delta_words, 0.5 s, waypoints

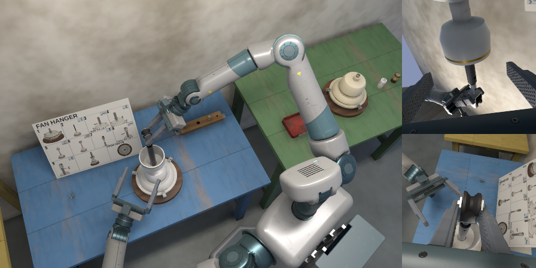R -179 1228 659, -65 70 -29, -41 0 91, 32. L -211 1395 575, 35 -34 87, -93 0 37, 128. Base. Camera 1655, 1 88 48, 100 -2 0

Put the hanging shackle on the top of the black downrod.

R right 1 down 1 away 2 close 32 L right 1 away 1 open 1 B500500500
